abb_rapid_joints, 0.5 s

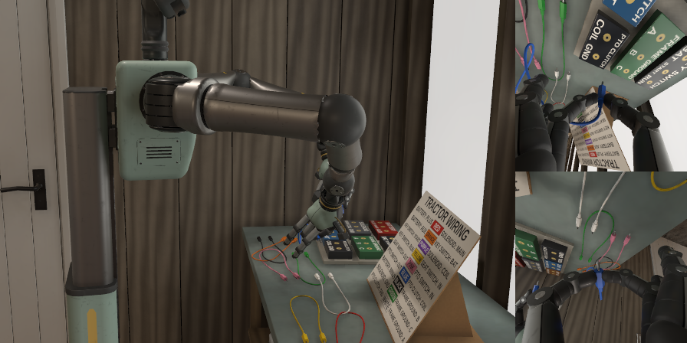R joints 89 40 -113 110 -35 6 -42, 474 -22 140, -1 59 -81, -95 -27 -18, 5, tips 0 -15 129, 23 83 143, 0 8 131, -23 81 144. L joints 96 42 -111 83 -52 21 -32, 626 184 177, 8 -42 -90, 98 19 0, 4, tips 0 12 144, 23 -78 145, 0 -10 146, -23 -78 145. Torso joints 857. Base. Camera -35 -1415 606, 23 95 -19, 97 -24 1
T_ROB_R: MoveAbsJ [88.8,40.2,-112.9,109.8,-34.7,5.9,-42.0], vmax, fine, tool0;
T_ROB_R: g_MoveTo 5.3;
T_ROB_R: Set_thumb [0.0,-14.5,128.8];
T_ROB_R: Set_index [23.0,82.6,142.9];
T_ROB_R: Set_middle [0.0,8.5,130.7];
T_ROB_R: Set_ring [-23.0,81.0,143.9];
T_ROB_L: MoveAbsJ [95.6,41.9,-110.9,83.4,-51.6,20.7,-32.3], vmax, fine, tool0;
T_ROB_L: g_MoveTo 4.1;
T_ROB_L: Set_thumb [0.0,11.5,144.0];
T_ROB_L: Set_index [23.0,-77.9,144.8];
T_ROB_L: Set_middle [0.0,-10.2,145.8];
T_ROB_L: Set_ring [-23.0,-78.1,144.7];
Set_torso [856.9];
Set_base [0.0,0.0,0.0];

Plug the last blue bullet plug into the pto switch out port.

T_ROB_R: MoveAbsJ [87.6,38.6,-112.2,107.5,-30.8,6.7,-47.8], vmax, fine, tool0;
T_ROB_R: g_MoveTo 0.0;
T_ROB_R: Set_thumb [0.0,-11.5,127.9];
T_ROB_R: Set_index [23.0,85.6,141.4];
T_ROB_R: Set_middle [0.0,3.5,127.7];
T_ROB_R: Set_ring [-23.0,85.6,141.2];
T_ROB_L: MoveAbsJ [88.5,38.7,-111.5,74.7,-50.4,19.0,-25.6], vmax, fine, tool0;
T_ROB_L: g_MoveTo 0.0;
T_ROB_L: Set_thumb [0.0,-15.3,128.2];
T_ROB_L: Set_index [23.0,-78.0,144.7];
T_ROB_L: Set_middle [0.0,27.9,119.7];
T_ROB_L: Set_ring [-23.0,-78.6,144.5];
Set_torso [858.9];
